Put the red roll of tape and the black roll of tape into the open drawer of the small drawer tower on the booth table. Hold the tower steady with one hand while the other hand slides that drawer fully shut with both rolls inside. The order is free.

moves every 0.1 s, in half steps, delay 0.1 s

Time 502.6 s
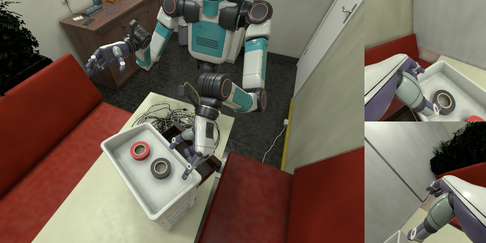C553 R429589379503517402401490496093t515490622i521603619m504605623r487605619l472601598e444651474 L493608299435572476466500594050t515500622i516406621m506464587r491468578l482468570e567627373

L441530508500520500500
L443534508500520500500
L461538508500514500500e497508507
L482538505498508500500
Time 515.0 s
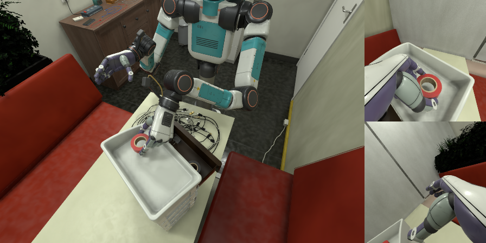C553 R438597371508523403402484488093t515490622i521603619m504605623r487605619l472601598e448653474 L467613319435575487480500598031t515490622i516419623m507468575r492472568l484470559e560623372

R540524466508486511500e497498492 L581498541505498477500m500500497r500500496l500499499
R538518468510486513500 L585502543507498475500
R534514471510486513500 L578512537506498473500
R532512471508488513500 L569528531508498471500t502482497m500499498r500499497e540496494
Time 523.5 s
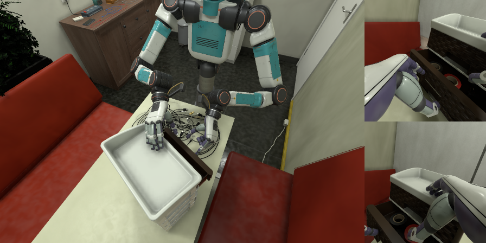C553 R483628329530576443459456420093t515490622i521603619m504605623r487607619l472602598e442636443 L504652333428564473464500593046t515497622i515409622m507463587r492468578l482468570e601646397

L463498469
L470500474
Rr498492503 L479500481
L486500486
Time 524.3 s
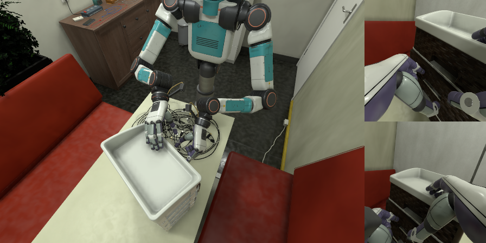C553 R483628329530576443459456420093t515490622i521603619m504605623r487607619l472602598e442636443 L494652325429564473464500593047t515497622i515408622m507463587r492468578l482468570e591647393

Rr498491502 L495500497
Li500501500
L495500497
R498506500r498490503 L495500497
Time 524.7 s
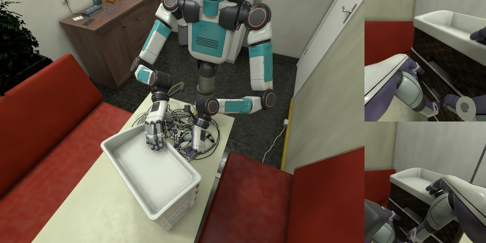C553 R483628329530576443459456420093t515490622i521603619m504605623r487607619l472602598e442636443 L494652324429564472464500593047t515497622i515408622m507463587r492468578l482468570e590646393

Rr498489503 L496500499
L498500498
Rr498489503 L497500496i501500500
Rr498489504
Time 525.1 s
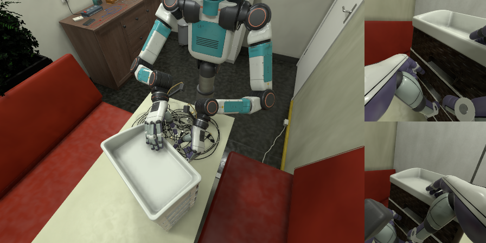C553 R483628329530576443460456420093t515490622i521603619m504605623r487606619l472602598e442636443 L493652323429564472464500593047t515497622i515409622m507463587r492468578l482468570e590646393

hold
hold
Rr498490503
hold
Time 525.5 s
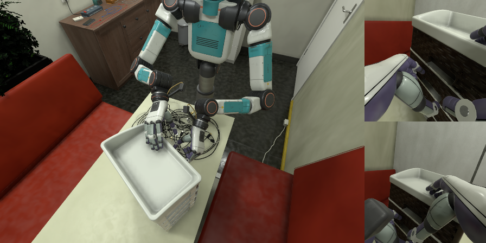C553 R483628329530576443460456420093t515490622i521603619m504605623r488605620l472602598e442636443 L493652323428564473464500593047t515497622i516409622m507463587r492468578l482468570e590646393

hold
L498500498i500501500
Li500502500
L496498499i500503500e501496494
Li500504501
Li501505501
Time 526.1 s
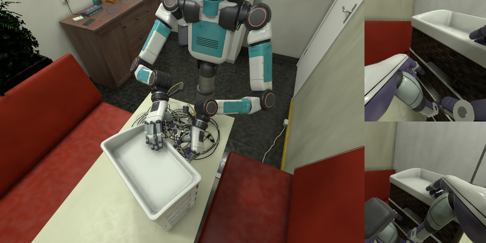C553 R483628329530576443460456420093t515490622i521603619m504605623r488605620l472602598e442636443 L492652323429564472464500593045t515497622i515411622m507463587r492468578l482468570e590646392

Li501505501
Li501505500
Rr498491502
Li500499500
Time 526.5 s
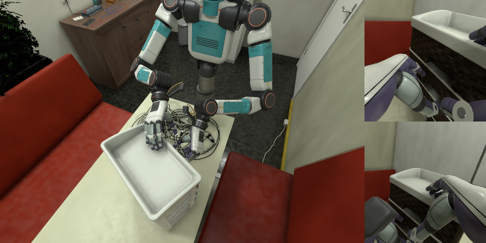C553 R483628329530576443460456420093t515490622i521603619m504605623r488605620l472602598e442636443 L492652323428564472464500593042t515497622i516417622m507463587r492468578l482468570e589646392

L500502500i499493500
Rr498491503 Li499491500
Li500491499
Li500493499
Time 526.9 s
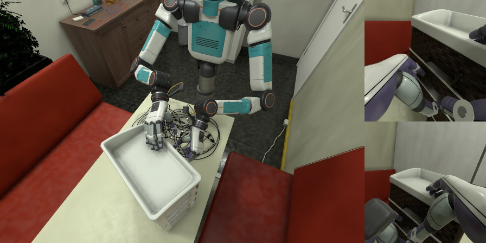C553 R483628329530576443459456420093t515490622i521603619m504605623r488606619l472602598e442636443 L492652323429564473464500593045t515497622i514411622m507463587r492468578l482468570e590646392

R500508500 L498498498i501494499
R498506500 L500498500i501496499
R499484504r498490503 L513496508t500503499i502493498
R498460512e486480490 L529492522
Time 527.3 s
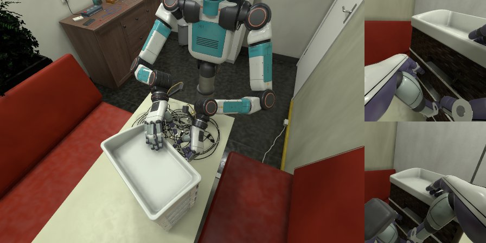C553 R483627329531577443459457420093t515490622i521603619m504605623r487603620l472602598e441635443 L493652324429564472464500593049t515498622i515405621m507463587r492468578l482468570e591646392

R496446541e473480506 L544488538t500502500i500499500
R492446570r501505499 L553486549i499502501
R488454587r502508498 L554484553
R488462587 L551484547e559492520
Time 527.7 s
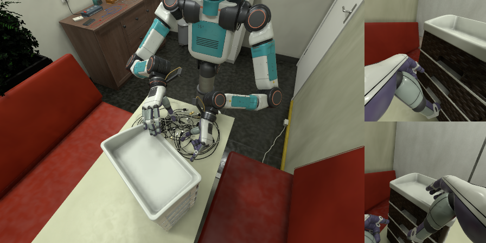C553 R481616342531577444459457420093t515490622i521603619m504605623r487602621l472602598e435633447 L504649333429564472464500593051t515500622i515404621m507463587r492468578l482468570e602646397

R490472570r501504498 L542490537i500501500e548490513
R493482549 L530492526
R496490527 L514496514
hold
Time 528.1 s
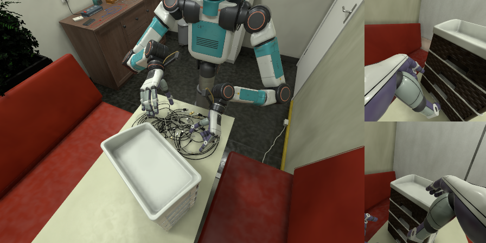C553 R479612354531577444459457420093t515490622i521603619m504605623r488606619l472602598e430632453 L511647339429564472464500593051t515500622i515405621m507463587r492468578l482468570e610645400

hold
hold
hold
hold
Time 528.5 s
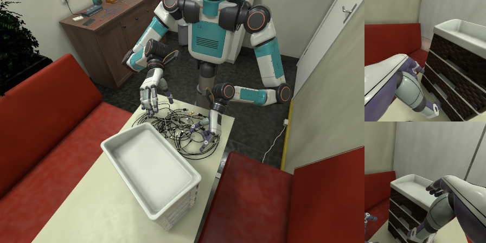C553 R479612354531577444459458419093t515490622i521603619m504605623r488606619l472602598e430632453 L511647339429564473464500593051t515500622i515405621m507463587r492468578l482468570e610645400

hold
hold
hold
hold
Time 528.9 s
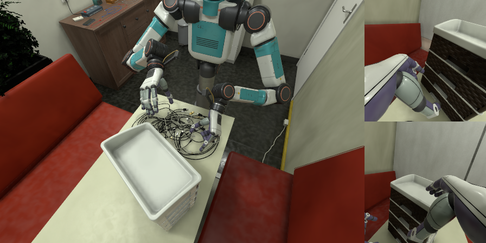C553 R479612354531577444459458419093t515490622i521603619m504605623r488606619l472602598e430632453 L511647339429564473464500593051t515500622i515405621m507463587r492468578l482468570e610645400

hold
hold
hold
hold
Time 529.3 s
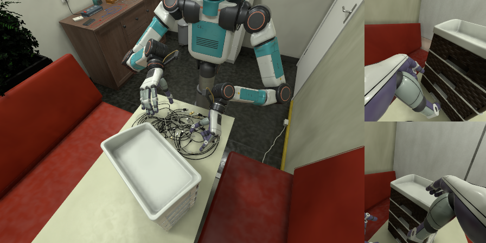C553 R479612354531577444459458419093t515490622i521603619m504605623r488606619l472602598e430632453 L511647339429564473464500593051t515500622i515405621m507463587r492468578l482468570e610645400

done
